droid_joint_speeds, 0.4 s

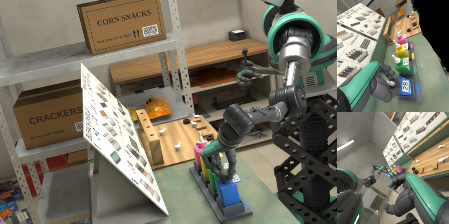R joints -27 12 -2 139 95 -80 14, 197 -6 183, -59 80 -1, 81 59 -1, 51, tips 15 14 124, 24 80 126, 6 80 125, -10 40 66, -21 39 60. L joints 25 58 48 51 57 -114 -88, 308 683 132, -3 -2 -100, -75 66 1, 24, tips 16 -26 124, 23 -63 126, 6 -66 125, -10 -43 56, -22 -42 51. Torso joints 256. Base. Camera 200 1676 707, 22 -91 -34, -97 -17 -17

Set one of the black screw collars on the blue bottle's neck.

[0.00, 0.00, 0.00, 0.00, 0.00, 0.00, 0.00, 0.47, 0.000, 0.000, 0.000, 0.000, 0.000, 0.000, 0.000, 0.000, 0.000, 0.000, 0.000, 0.000, 0.000, 0.000, 0.000, -0.01, 0.13, -0.24, -0.16, 0.23, 0.02, -0.15, 0.91, 0.000, 0.000, 0.000, 0.000, 0.000, 0.000, 0.000, 0.000, 0.000, 0.000, 0.000, 0.000, 0.000, 0.000, 0.000, 0.000, 0.000, 0.000, 0.000]
